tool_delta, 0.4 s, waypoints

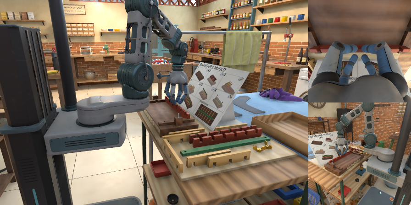R 114 302 950, -2 100 0, 48 1 88, 23, tips 0 -21 156, 22 0 156, 0 21 157, -21 0 157. Base. Camera 1187, 0 31 95, 100 1 0

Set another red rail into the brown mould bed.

R500500483500500500505t500498501i502500501m500503501r497500500 B500500500
